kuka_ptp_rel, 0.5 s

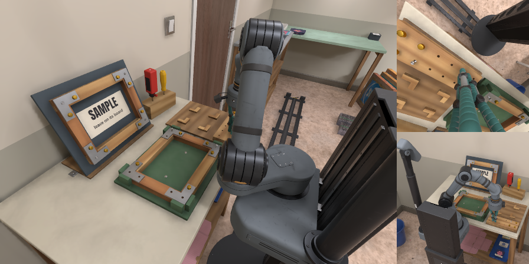R joints -44 116 27 103 -15 59 12, 288 -235 37, 0 0 -100, -99 16 -1, 8. Torso joints 699. Base. Camera 124 487 582, 32 -72 -62, -89 -46 7

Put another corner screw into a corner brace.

PTP_REL {A1 1.06, A2 -0.88, A3 -2.49, A4 -0.74, A5 -1.16, A6 3.84, A7 -1.36}
GRIP(5.5)
